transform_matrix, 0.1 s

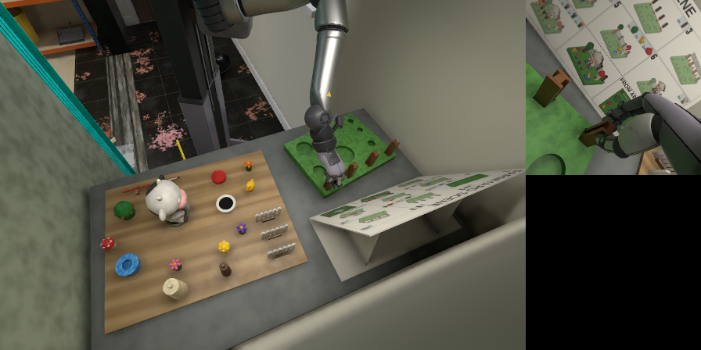R 453 -438 79, 4 1 -100, 62 -78 2, 15, tips 13 25 105, 20 52 106, 6 53 105, -8 36 47. Base. Camera 309 -852 702, -8 53 -84, 99 17 1
matrix: 0.781 0.623 0.039 0.453 0.624 -0.782 0.006 -0.438 0.034 0.019 -0.999 0.079; gripper: 0.015; thumb: 0.013 0.025 0.105; index: 0.020 0.052 0.106; middle: 0.006 0.053 0.105; ring: -0.008 0.036 0.047
base: 0.000 0.000 0.000

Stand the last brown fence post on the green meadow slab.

matrix: 0.781 0.623 0.038 0.453 0.624 -0.782 0.007 -0.438 0.034 0.019 -0.999 0.079; gripper: 0.002; thumb: 0.013 0.024 0.105; index: 0.020 0.051 0.106; middle: 0.006 0.052 0.105; ring: -0.008 0.035 0.048
